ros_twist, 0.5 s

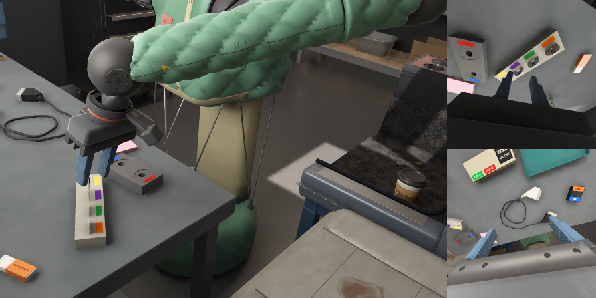R 695 62 239, 0 0 -100, 0 -100 0, 110. L 686 468 80, 15 -21 -97, 97 21 11, 36. Camera 959 1038 503, -62 -60 -50, -73 68 9

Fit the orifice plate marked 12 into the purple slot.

right_twist: {linear: {x: 0.000, y: 0.000, z: 0.000}, angular: {x: 0.00, y: 0.00, z: 0.00}}
right_gripper: {position: 0.110}
left_twist: {linear: {x: 0.000, y: 0.023, z: -0.008}, angular: {x: -0.24, y: -0.08, z: 0.67}}
left_gripper: {position: 0.036}
